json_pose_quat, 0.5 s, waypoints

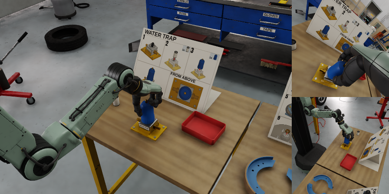R 636 32 121, 0 0 -100, 100 -1 0, 58, tips 19 18 149, 31 94 150, 8 95 150, -14 49 79. Camera 76 -555 824, 54 57 -62, 68 -73 -7
{"arm": {"position": [0.636, 0.032, 0.121], "rotation": [0.002, -0.711, -0.703, -0.002], "gripper": 0.058, "thumb": [0.019, 0.018, 0.149], "index": [0.031, 0.094, 0.150], "middle": [0.008, 0.095, 0.150], "ring": [-0.014, 0.049, 0.079]}}

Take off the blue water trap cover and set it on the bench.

{"arm": {"position": [0.637, 0.033, 0.121], "rotation": [-0.001, -0.898, -0.439, 0.003], "thumb": [0.019, 0.017, 0.149], "ring": [-0.013, 0.049, 0.080]}}
